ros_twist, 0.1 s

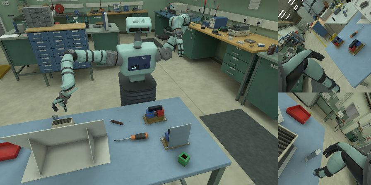R 431 -599 110, -4 0 -100, -37 -93 1, 50, tips 13 8 105, 17 70 105, 3 70 105. L 347 208 381, 0 0 -100, -100 0 0, 81, tips 13 10 103, 18 -89 104, 3 -90 105. Base. Camera 1352 -304 778, -81 19 -55, 24 97 -1

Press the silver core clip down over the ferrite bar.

right_twist: {linear: {x: -0.005, y: -0.129, z: -0.023}, angular: {x: -0.02, y: -0.09, z: -0.48}}
right_gripper: {position: 0.050}
right_thumb: {thumb_x: 0.000, thumb_y: 0.000, thumb_z: 0.000}
right_index: {index_x: 0.000, index_y: 0.000, index_z: 0.000}
right_middle: {middle_x: 0.000, middle_y: 0.000, middle_z: 0.000}
left_twist: {linear: {x: 0.000, y: 0.000, z: 0.000}, angular: {x: 0.00, y: 0.00, z: 0.00}}
left_gripper: {position: 0.081}
left_thumb: {thumb_x: 0.000, thumb_y: 0.000, thumb_z: 0.000}
left_index: {index_x: 0.000, index_y: 0.000, index_z: 0.000}
left_middle: {middle_x: 0.000, middle_y: 0.000, middle_z: 0.000}
cmd_vel: {linear: {x: 0.000, y: 0.000}, angular: {z: 0.00}}
